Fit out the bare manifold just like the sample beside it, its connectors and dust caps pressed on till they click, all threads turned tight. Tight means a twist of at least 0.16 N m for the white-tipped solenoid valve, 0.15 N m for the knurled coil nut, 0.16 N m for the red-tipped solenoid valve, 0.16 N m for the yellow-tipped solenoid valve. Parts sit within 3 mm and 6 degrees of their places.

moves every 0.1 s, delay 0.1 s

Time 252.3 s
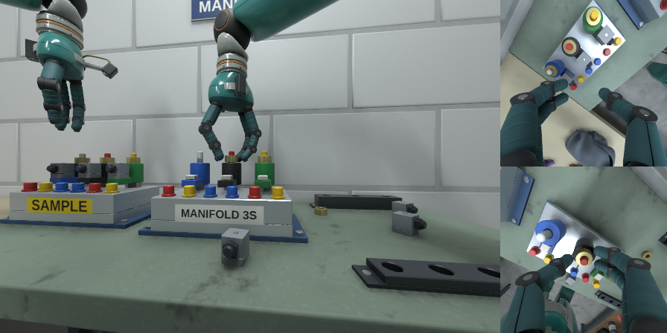C500 R492492328500600500574500567030t500476645i512523646m488523646e555429287 L410476325500600500556500417045t500531645i512469647m488469646e375444265 E506500

R501500500500443500500
R501499500500443500500
R501500500501442500500e504509505
R501500500501442500500
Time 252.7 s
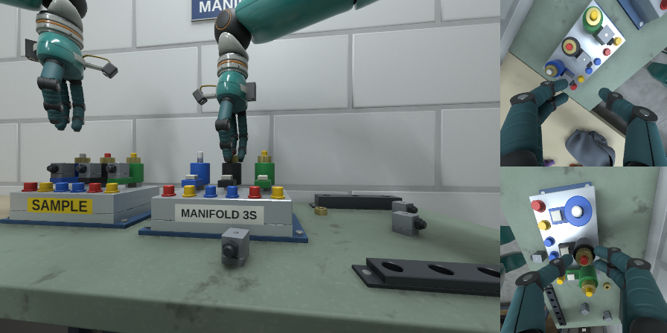C500 R493492328500600500496500600030t500476645i512523646m488523646e556433289 L410476325500600500556500417045t500531645i512469647m488469646e375444265 E506500

R501500500500443500500
R501501500500443499500e501509504
R501501501501442500500
R500500501500442500500e501508503
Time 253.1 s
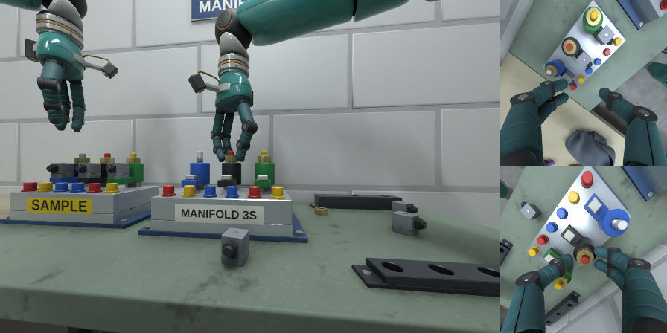C500 R493492328500600500421500562030t500476645i512523646m488523646e558438291 L410476325500600500556500417045t500531645i512469647m488469646e375444265 E506500

R501500501500443500500
R500500500500443500500e500507503
R500500501501442500500
R499500501501442500500e499505502
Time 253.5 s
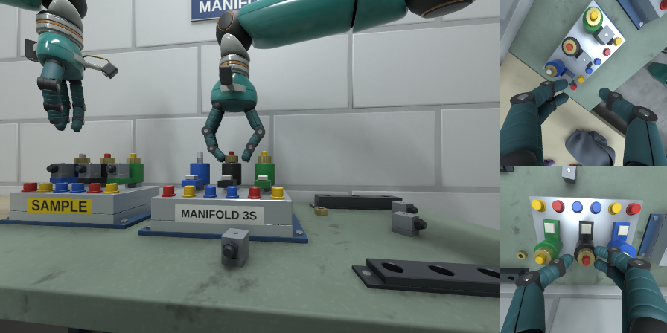C500 R493492328500600500402500480030t500476645i512523646m488523646e558441292 L410476325500600500556500417045t500531645i512469647m488469646e375444265 E506500

R499501501500443500500
R500500501500443500500
R499500501501442500500e498505502
R499500500501442500500
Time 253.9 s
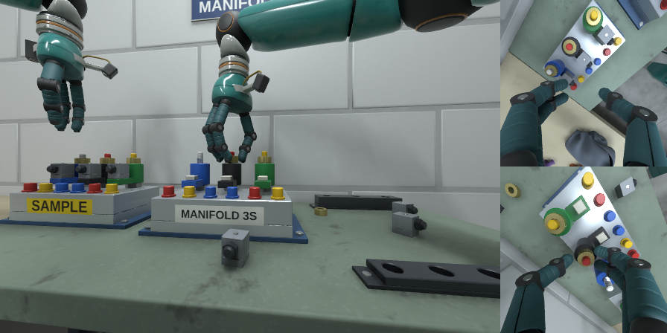C500 R493492328500600500443500418030t500476645i512523646m488523646e558444293 L410476325500600500556500417045t500531645i512469647m488469646e375444265 E506500

R499499500501443500500
R499500500500443500500e500506501
R499501500500442500500
R499500499501445500500t500504500i500496500m500496500
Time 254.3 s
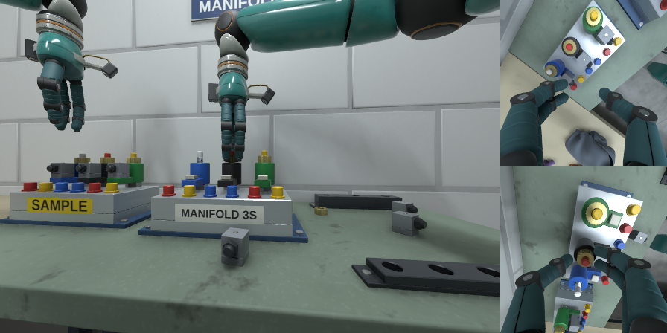C500 R492492329500600500536500407030t500476645i512523646m488523646e557447294 L410476325500600500556500417045t500531645i512469647m488469646e375444265 E506500

R499500499501454500500e499502501
R500500500500465500500t500504500i500496500m500496500
R500500500500481500500t500504500i500496500m500496500
Rt500504500i500496500m500496500
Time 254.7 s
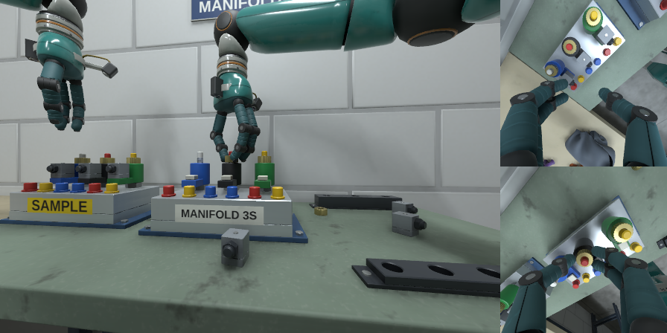C500 R492492328500600500577500436022t500480645i512519646m488520646e557448295 L410476325500600500556500417045t500531645i512469647m488469646e375444265 E506500

Rt500504500i500496500m500496500
R500500500500505500500t500499500i500496500m500501500
R500500500500519500500t500502500i500499500m500499500
R501500501500533500500t500507497i500496498m500495498
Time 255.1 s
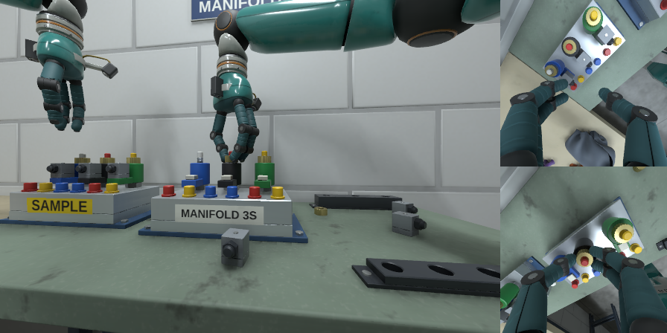C500 R492492328500600500574500433019t500481646i512516647m488519647e557448295 L410476325500600500556500417045t500531645i512469647m488469646e375444265 E506500

R501500500499546500500t500511496i500494498m500491497e500495499
R500500500499554500500
R500499500500557500500e500492498
R501499500500558500500t500509497m500491497
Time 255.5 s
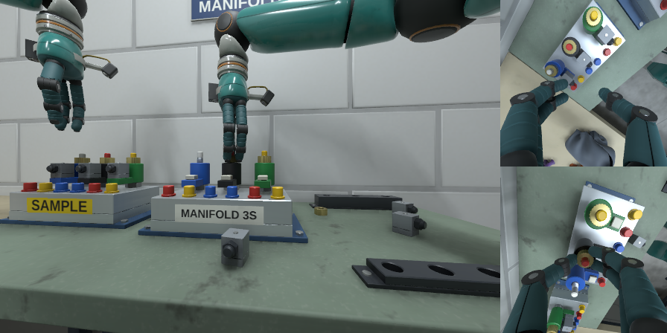C500 R493492328500600500501500400016t500483645i512515646m488518646e557446294 L410476325500600500556500417045t500531645i512469647m488469646e375444265 E506500

R501499500500557500500t500510496i500493497m500490497
R500499500500557500500t500508497i500494498m500491497e502493497
R500499500500558500500t500509497m500490497
R500499500500558500500t500511496i500493497m500489496e500492497
